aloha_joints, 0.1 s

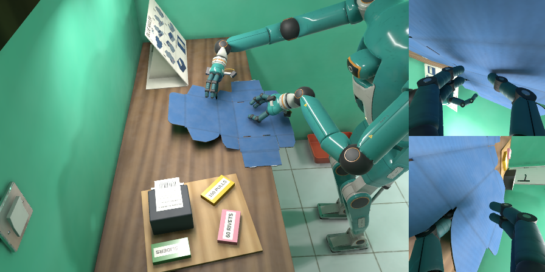R joints 72 35 -39 44 116 -59 -80, 685 -95 50, 27 83 -48, 11 47 87, 47, tips 0 -34 145, 12 30 146, -12 30 146. L joints 57 36 -58 113 12 -60 -17, 522 -27 25, 68 -45 -57, 35 89 -29, 42, tips 0 28 144, 12 -31 147, -12 -31 147. Torso joints 452. Base. Camera 694 1060 907, 2 -73 -68, -100 3 -6
[0.989, 0.627, -1.009, 1.970, 0.212, -1.041, -0.297, 0.33, 0.000, 0.028, 0.144, 0.012, -0.031, 0.147, -0.012, -0.031, 0.147, 1.249, 0.617, -0.678, 0.760, 2.026, -1.037, -1.396, 0.37, 0.000, -0.034, 0.145, 0.012, 0.030, 0.146, -0.012, 0.030, 0.146, 0.452, 0.000, 0.000, 0.000]

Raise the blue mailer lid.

[0.984, 0.624, -1.012, 1.953, 0.229, -1.023, -0.295, 0.39, 0.000, 0.036, 0.146, 0.012, -0.031, 0.147, -0.012, -0.031, 0.147, 1.193, 0.689, -0.651, 0.932, 2.067, -1.019, -1.511, 0.35, 0.000, -0.030, 0.145, 0.012, 0.030, 0.146, -0.012, 0.030, 0.146, 0.451, 0.000, 0.000, 0.000]
